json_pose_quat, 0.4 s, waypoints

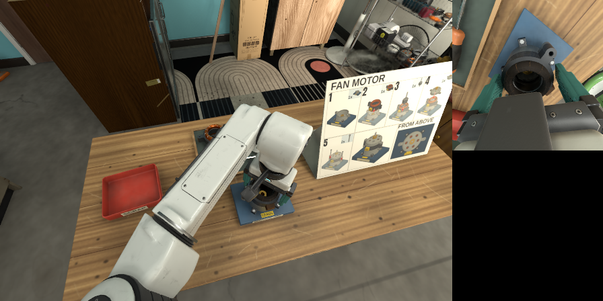R 698 36 78, 0 0 -100, -69 -72 0, 94. Base. Head -12 56. Camera 512 181 576, 55 -11 -83, -20 -98 0
{"arm": {"position": [0.698, 0.036, 0.078], "rotation": [0.001, 0.928, -0.372, 0.000], "gripper": 0.094}, "base": [0.000, 0.000, 0.000], "head": [-0.204, 0.973]}

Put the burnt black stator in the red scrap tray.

{"arm": {"position": [0.697, 0.036, 0.077], "gripper": 0.054}, "head": [-0.203, 0.973]}
